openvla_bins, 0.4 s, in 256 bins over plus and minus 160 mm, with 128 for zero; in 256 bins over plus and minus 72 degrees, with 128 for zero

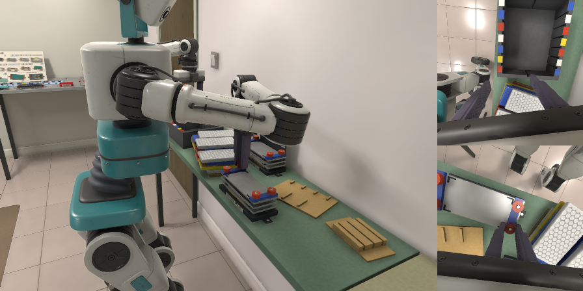R 75 59 966, -2 93 37, -59 -31 74, 23. L -125 -160 1260, -3 93 37, 77 -22 60, 91. Base. Camera 500, 2 -93 -37

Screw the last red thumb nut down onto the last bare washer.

128 127 128 126 211 161 36 128 128 128 128 128 128 181 128 128 128
